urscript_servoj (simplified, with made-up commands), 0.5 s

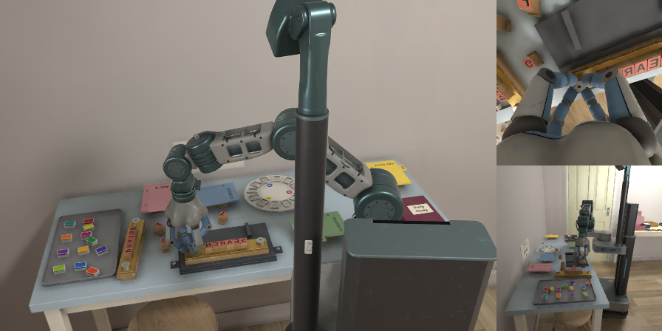R joints 4 -92 42 72 0 66 -129, 238 468 61, 0 0 -100, -80 -61 0, 18, tips 0 -18 156, 19 0 156, 0 18 156, -18 0 156. Torso joints 503. Base. Camera -758 192 920, 85 9 -52, 8 -100 -4
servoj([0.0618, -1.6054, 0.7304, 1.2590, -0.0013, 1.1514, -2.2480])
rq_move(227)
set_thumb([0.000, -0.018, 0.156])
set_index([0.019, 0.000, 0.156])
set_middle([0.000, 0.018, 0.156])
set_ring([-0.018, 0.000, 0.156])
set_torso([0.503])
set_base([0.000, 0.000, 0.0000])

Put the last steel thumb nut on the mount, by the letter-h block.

servoj([0.0521, -1.6013, 0.7363, 1.2555, 0.0010, 1.1519, -2.2440])
rq_move(251)
set_thumb([0.000, -0.011, 0.153])
set_index([0.006, -0.001, 0.150])
set_middle([0.000, 0.005, 0.149])
set_ring([-0.004, -0.001, 0.149])
set_base([0.000, 0.000, 0.0004])
